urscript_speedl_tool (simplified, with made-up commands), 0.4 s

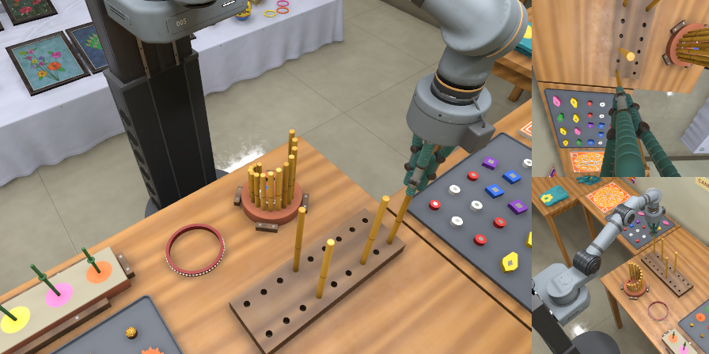R 258 530 445, 0 100 0, -100 0 6, 11. Base. Camera 752, 0 75 66, 100 1 0

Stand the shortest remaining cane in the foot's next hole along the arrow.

speedl(in_tool([-0.014, 0.021, -0.098, 0.00, 0.00, 0.00]), a=5)
rq_move(241)
set_base([0.000, 0.000, 0.000])
